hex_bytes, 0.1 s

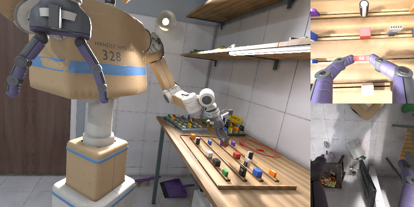R -160 65 335, 0 100 0, 98 0 18, 126, tips 0 -74 146, 0 74 147. L 359 311 846, 51 85 8, 15 0 -99, 22, tips 0 19 145, 0 -20 146. Base. Camera 1204, 2 19 98, 99 -11 0

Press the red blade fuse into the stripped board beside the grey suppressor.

80080080080080080000080080080080080080083D7067FE8138127DEF17800800800800800800800800800
